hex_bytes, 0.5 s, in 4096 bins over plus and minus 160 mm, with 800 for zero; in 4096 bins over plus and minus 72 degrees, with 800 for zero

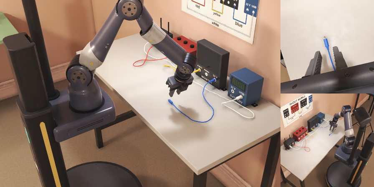R 118 920 1341, -19 91 38, 89 0 45, 30. Base. Camera 1797, -3 56 83, 100 5 0

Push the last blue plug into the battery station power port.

8257E19AC800800800BAF800800800
